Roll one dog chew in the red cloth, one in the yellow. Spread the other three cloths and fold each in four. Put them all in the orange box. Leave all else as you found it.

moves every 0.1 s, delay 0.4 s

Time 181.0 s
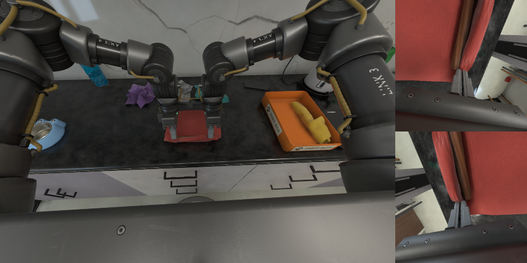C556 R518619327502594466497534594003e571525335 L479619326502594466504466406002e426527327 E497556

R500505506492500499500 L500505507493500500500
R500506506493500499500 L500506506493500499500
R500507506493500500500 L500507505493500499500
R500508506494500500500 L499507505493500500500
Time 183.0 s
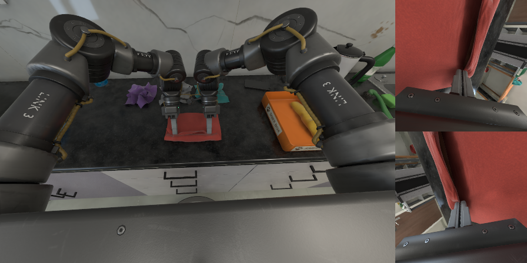C556 R517625334503581441497559581002e556535336 L479625333503581441503441419002e442536330 E497556

R500498506503500500500 L500498506503501500500
R500498508505500500500 L500497508505501500500
R499497510506500500500 L500497509507500500500
R499497509506500500500 L500498509506500500500
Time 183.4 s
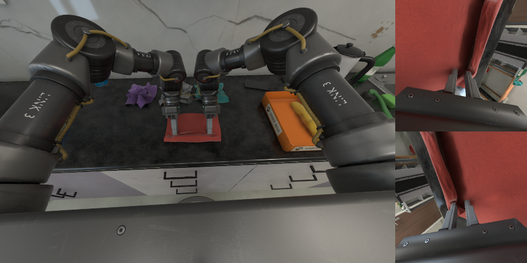C556 R517625335503581442497558581019e556535336 L479625334503581442504442419018e443536329 E497556

R499498508506500500500 L499498508505500500500
R500499505
hold
L500500500
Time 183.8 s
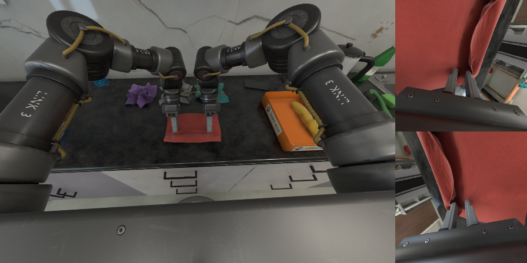C556 R517624339503585448497552585019e556533335 L479624338502585448503448415018e441534329 E497556

hold
hold
R499495499503500502506 L501495500504499499506
R497490500506501505512 L503489500507498497513
R495484500509502507500e530484499 L504484501510497496500
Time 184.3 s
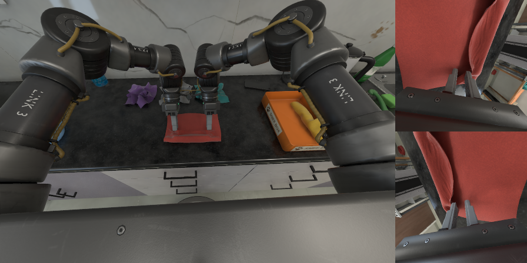C556 R517624340503587450497550587019e557532335 L478624339502586450503450414018e441533329 E497556

R495483500510502507513 L504483500511496495510
R495485500511502508500 L504485501512496494500e467488494
R497490500511502509503 L503489501511496493503e466491493
R498495499510503510500 L502495499511497491500
